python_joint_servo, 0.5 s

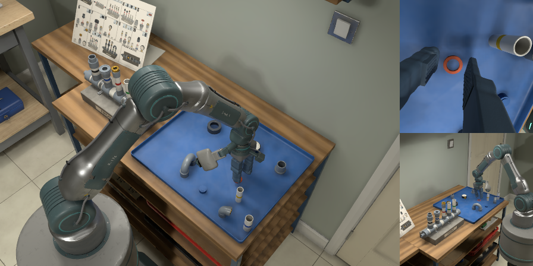R joints 21 39 100 -14 48 -95, 522 -234 44, -15 -13 -98, -99 11 14, 40. Torso joints 96. Base. Camera -138 -607 1209, 48 40 -78, 65 -76 1
arm.servo_j([0.364, 0.678, 1.740, -0.240, 0.829, -1.666])
arm.gripper.move(0.040)
torso.move(0.096)
base.move(0.000, 0.000, 0.000)

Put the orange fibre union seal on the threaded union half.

arm.servo_j([0.359, 0.676, 1.743, -0.241, 0.828, -1.660])
